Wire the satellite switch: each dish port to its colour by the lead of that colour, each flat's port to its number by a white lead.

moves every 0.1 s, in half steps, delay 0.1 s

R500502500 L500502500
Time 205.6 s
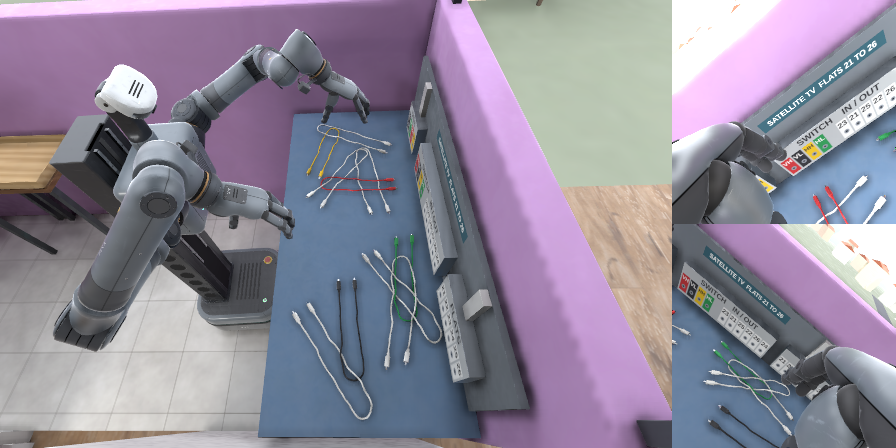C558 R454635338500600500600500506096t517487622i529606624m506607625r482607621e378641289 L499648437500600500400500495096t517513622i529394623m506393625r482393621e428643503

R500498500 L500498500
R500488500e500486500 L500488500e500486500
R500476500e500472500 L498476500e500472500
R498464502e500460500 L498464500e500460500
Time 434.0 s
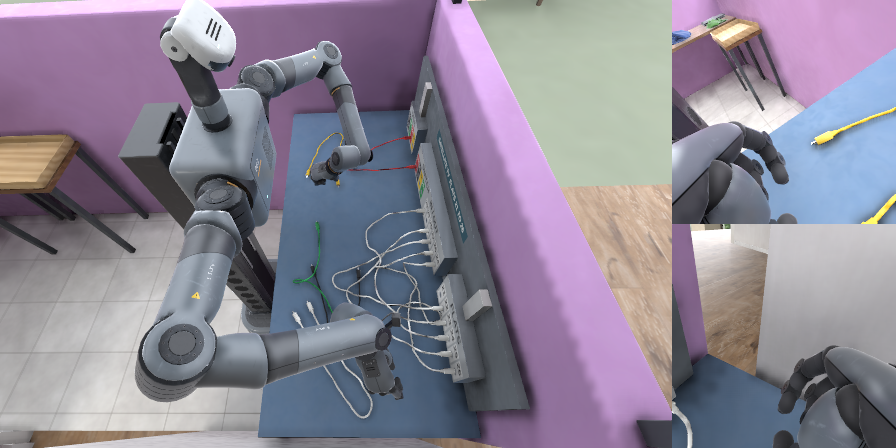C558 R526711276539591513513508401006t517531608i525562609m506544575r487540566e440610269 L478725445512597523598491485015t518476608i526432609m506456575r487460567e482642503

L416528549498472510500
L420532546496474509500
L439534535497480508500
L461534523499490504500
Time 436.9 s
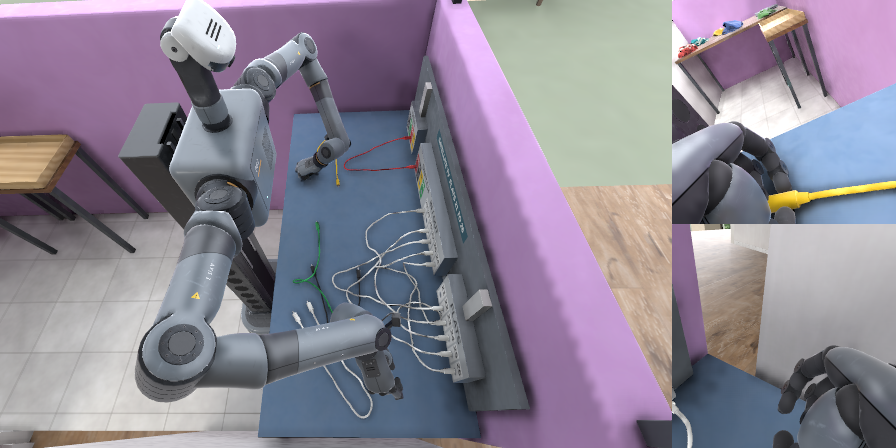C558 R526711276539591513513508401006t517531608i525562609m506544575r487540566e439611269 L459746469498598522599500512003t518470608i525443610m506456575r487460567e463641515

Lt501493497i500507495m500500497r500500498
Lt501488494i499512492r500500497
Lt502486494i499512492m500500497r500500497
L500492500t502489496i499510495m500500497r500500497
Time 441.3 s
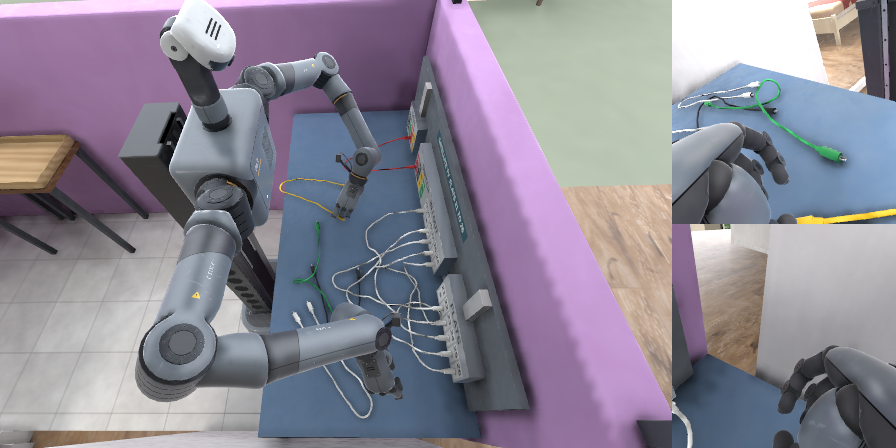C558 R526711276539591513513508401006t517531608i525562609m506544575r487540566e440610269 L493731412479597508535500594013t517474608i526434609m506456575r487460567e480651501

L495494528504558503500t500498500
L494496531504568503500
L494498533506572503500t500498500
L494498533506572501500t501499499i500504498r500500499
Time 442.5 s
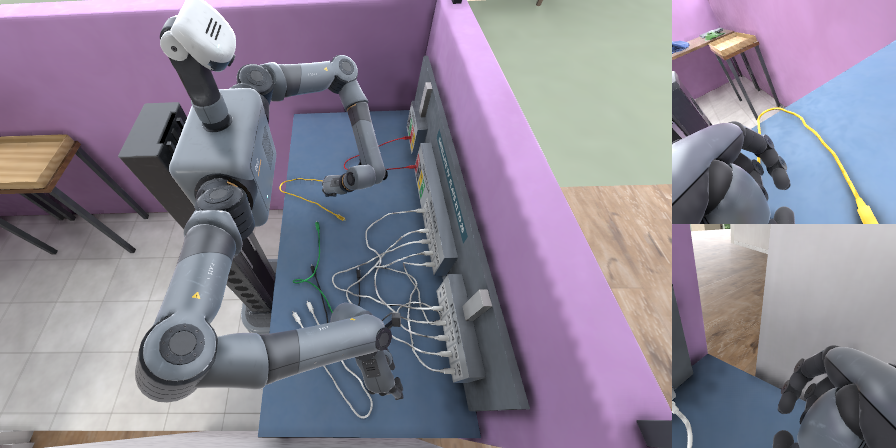C558 R526711276539591513513508401006t517531608i525562609m506544575r487540566e440610269 L490729435513595529595496470006t517469608i525438609m506456575r487460567e496645485

L492504541505572497500
L495506540503572494500
L495506540503572494500
L497506540501570496500
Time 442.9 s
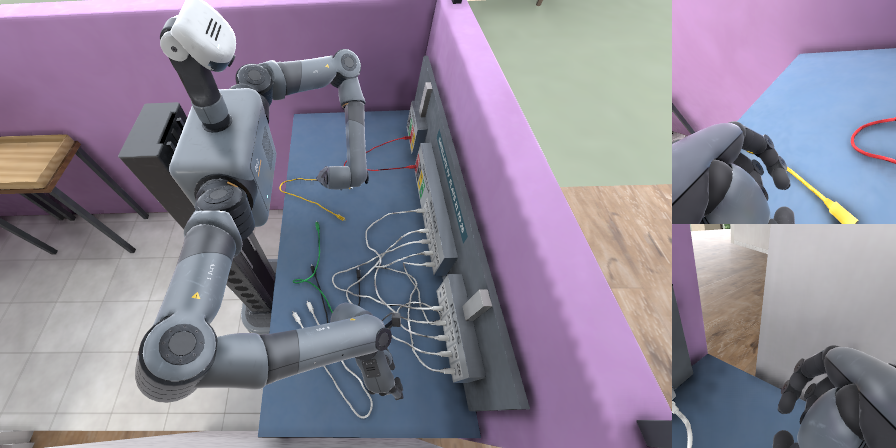C558 R526711276539591513513508401006t517531608i525562609m506544575r487540566e440610269 L490730443530593520566495425006t517469608i525438609m506456575r487460566e498639483

L497508540501570496500
L497512540501570494500
L497514538501570494500
L498518532499560496500
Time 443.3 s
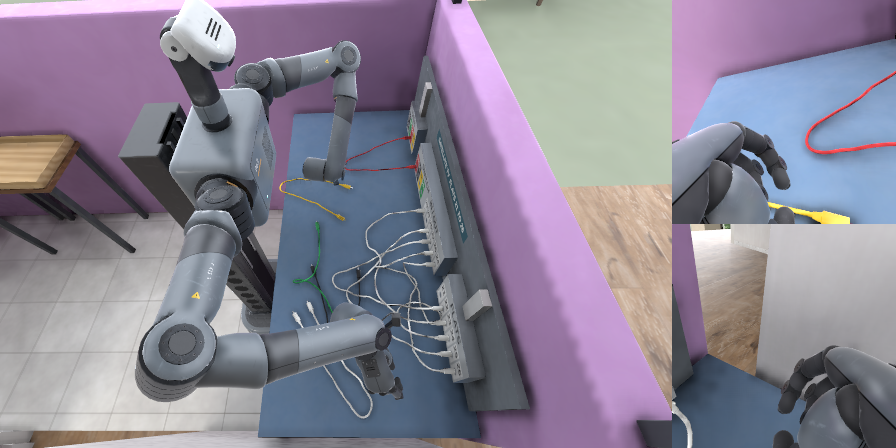C558 R526711276539591513513508401006t517531608i525562609m506544575r487540566e440610269 L490731452539592502519494402006t517469608i525438609m506456575r487460566e498633485

L498522524498542498500
L497520516500524498500e505496497
L499512506e507498493
hold
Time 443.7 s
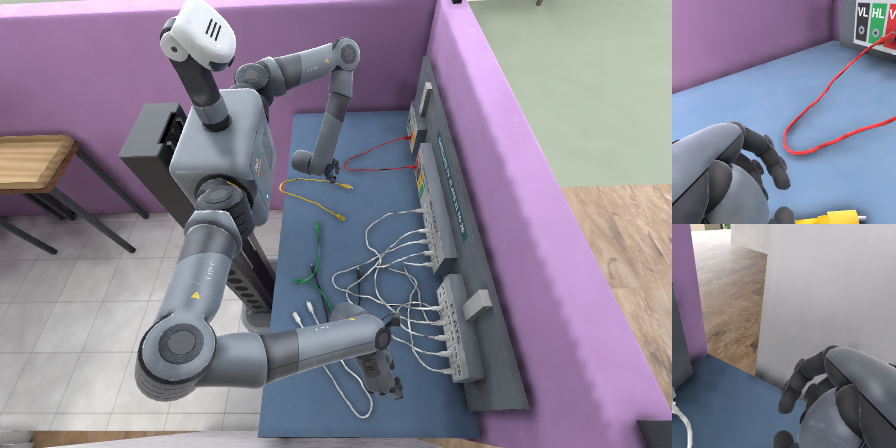C558 R526711276539591512513508401006t517531608i525562609m506544575r487540566e439611269 L489735456540591490491493401006t517469608i525438609m506456575r487460566e498630485

L500502500
hold
hold
L518516493
L534530484
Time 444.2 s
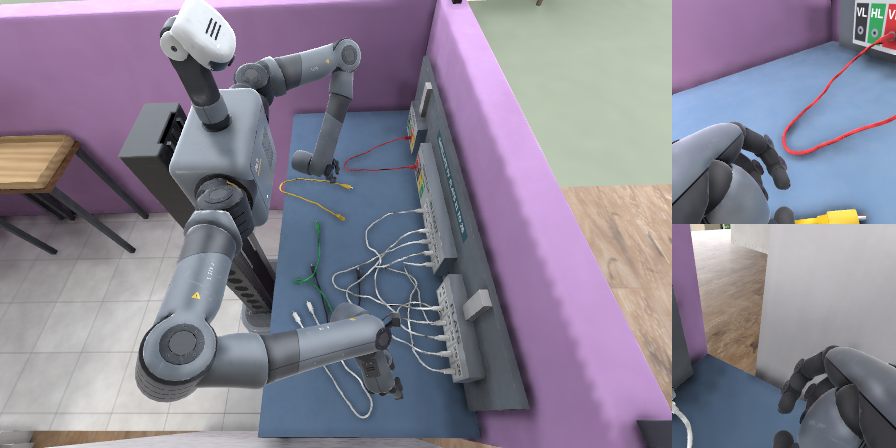C558 R526711276539591513513508401006t517531608i525562609m506544575r487540566e440610269 L489735456540591490491493401006t517469608i525438609m506456575r487460566e498631485

L534542484
L523548488
L511540494
L502526498
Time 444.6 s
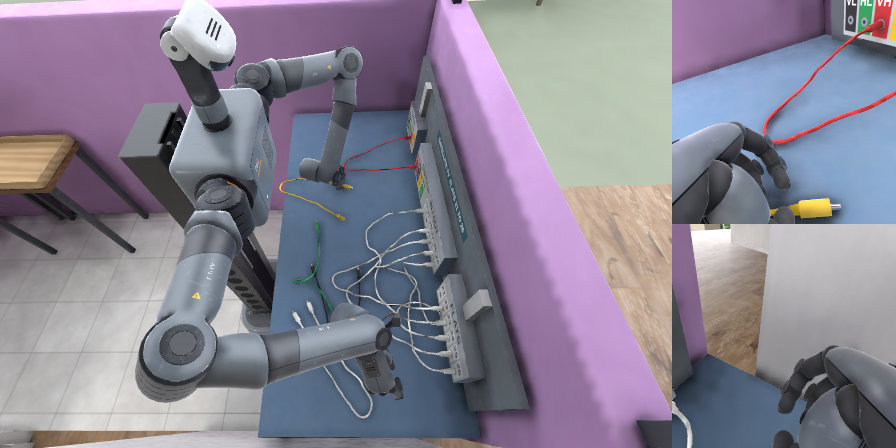C558 R526711276539591513513508401006t517531608i525562609m506544575r487540566e440610269 L495743453540591491491494401006t517469608i525438609m506456575r487460566e500636481

L500512500
Lt500501500
L500506502
L500506502
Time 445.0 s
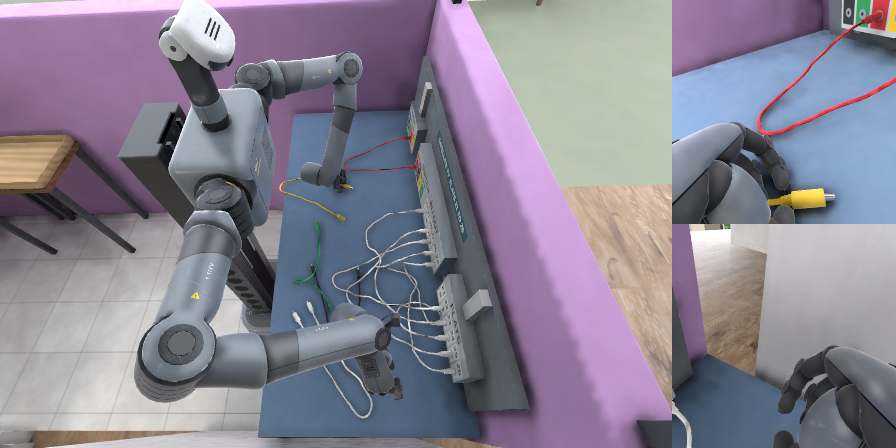C558 R526711276539591513513508401006t517531608i525562609m506544575r487540566e440610269 L496746452540591490491493401005t518469607i525438609m506456575r487460566e500638481

Lt500499501i500503500
Lt500496501i500505500
hold
Li499505500
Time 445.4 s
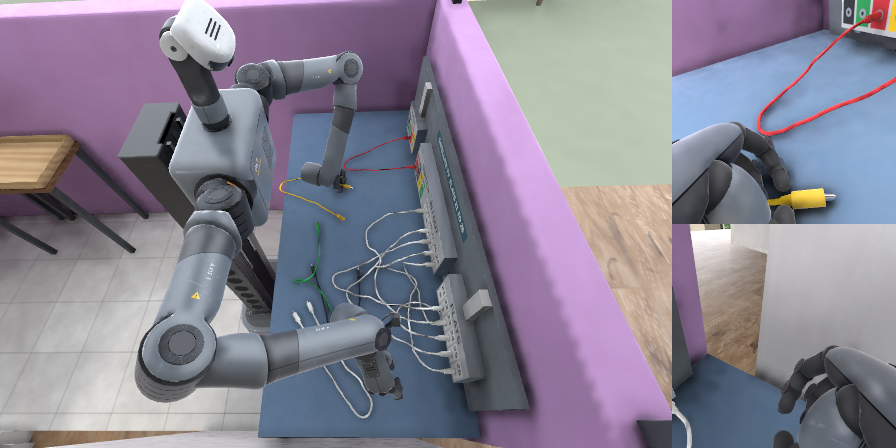C558 R526711276539591513513508401006t517531608i525562609m506544575r487540566e440610269 L496746452540591490491493401003t518468607i525440609m506456575r487460566e500638481

Lt499498501i500505500
Lt499498501i500505500
Lt499500500i500502499
Lt500493497i499508495m500500498r500500498
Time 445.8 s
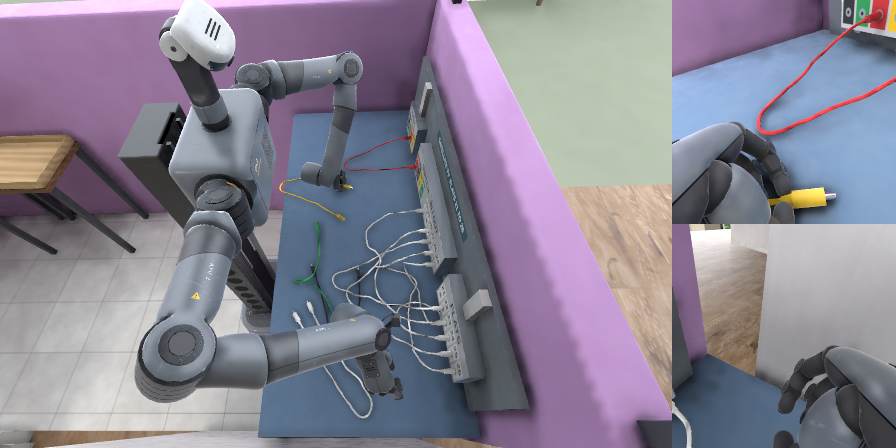C558 R526711276539591513513508401006t517531608i525562609m506544575r487540566e440610269 L496746452540591490491493401000t518466607i525446609m506456575r487460566e500638481

Lt501487494i499513491m500500497r500500497
Lt502485494i499514491m500500497r500500497
L500502502t502486494m500500497r500500497
L500484502m500500497r500500497
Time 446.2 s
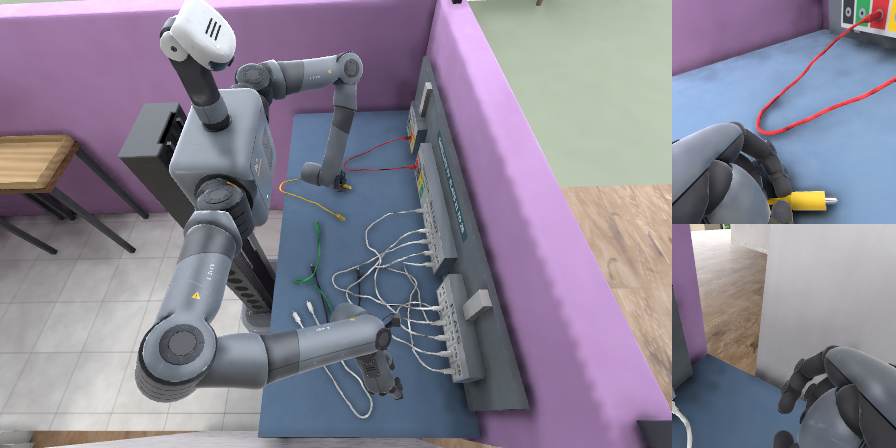C558 R526711276539591513513508401006t517531608i525562609m506544575r487540566e440610269 L496746452540591490491493401000t517464606i524448608m506456572r487460564e500638481

L501462504t502486494m500500497r500500497
L517436515498494500500t502490496i499510494m500500497r500500497
L533420529498488500500t502494498i499506497m500500497
L551426542496480501500t503493497i500507496m500500497r500499497
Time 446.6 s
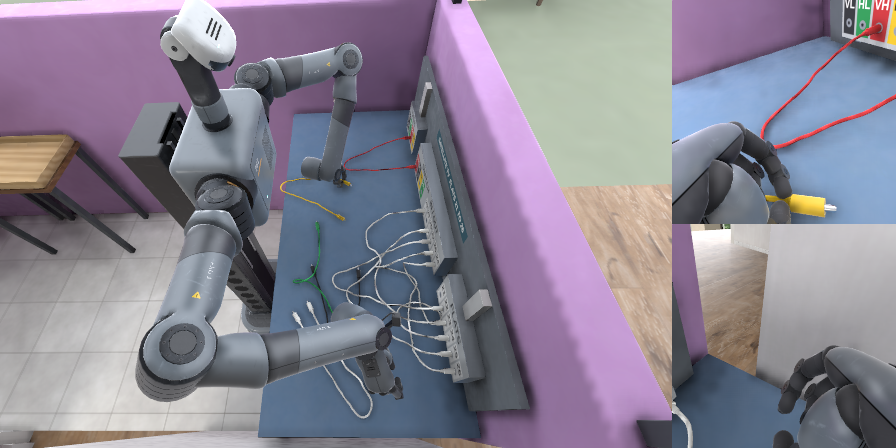C558 R526711276539591513513508401006t517531608i525562609m506544575r487540566e440610269 L497738454540591491493493400000t515463607i524448608m506456568r487460560e499630484

L563442554496472501500t503491496i499509495m500500497
L572456562494470501500t503489495i499510494
L578468563494468499500t504488495i499511493m500499498r500499499
L582478564494468499500t504489496i499510494
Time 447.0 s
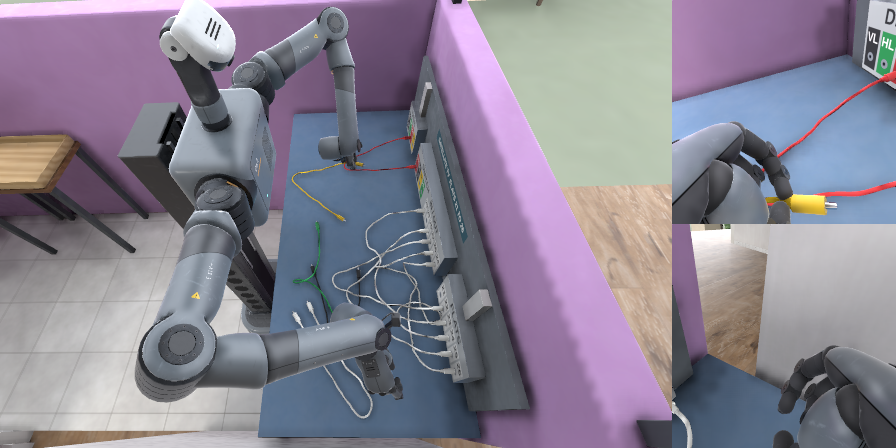C558 R526711276539591513513508401006t517531608i525562609m506544575r487540566e440610269 L510724465541591495511489401000t515463607i524449609m506456564r487459557e488614496

L584486564494468499500t504488494i499512492r500499499
L584494562494468499500t504486493i499513491r500499500
L586504561494468499500t505485492i499515490
L587516557496470499500e521518488
